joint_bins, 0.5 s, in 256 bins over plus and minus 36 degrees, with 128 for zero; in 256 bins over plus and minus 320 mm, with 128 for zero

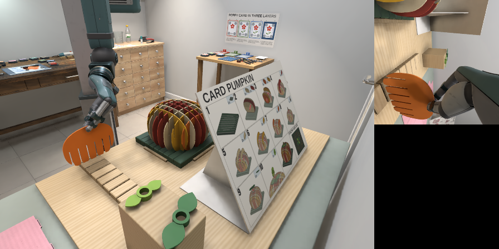R joints 100 76 102 -62 -57, -63 -567 983, -60 -47 -65, 53 -84 11, 0, tips 15 40 124, 17 53 126, 7 44 67. Torso joints 941. Base. Camera 38 -1095 1246, 26 84 -47, 96 -29 1

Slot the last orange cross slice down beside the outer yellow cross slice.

126 71 167 148 128 0 128 128 128 128 128 128 128 128 128 128 128 128 128
